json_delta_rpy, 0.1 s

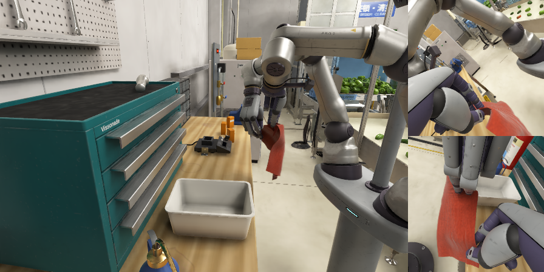R 436 -97 174, -34 -2 -94, 64 73 -24, 0, tips 18 42 137, 23 56 138, 6 49 137, -11 28 71. L 428 -5 250, 2 -15 -99, 44 89 -12, 0, tips 18 -46 135, 23 -61 138, 5 -59 137, -11 -28 70. Camera 747 703 464, -12 -94 -33, -99 12 -1

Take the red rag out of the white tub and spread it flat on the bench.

{"right": {"position": {"x": -2.3, "y": -7.3, "z": 4.2}, "rotation": {"roll": -1.8, "pitch": -0.7, "yaw": -3.6}}, "left": {"position": {"x": 1.9, "y": -3.7, "z": -0.1}, "rotation": {"roll": -0.3, "pitch": -0.7, "yaw": 1.1}}}
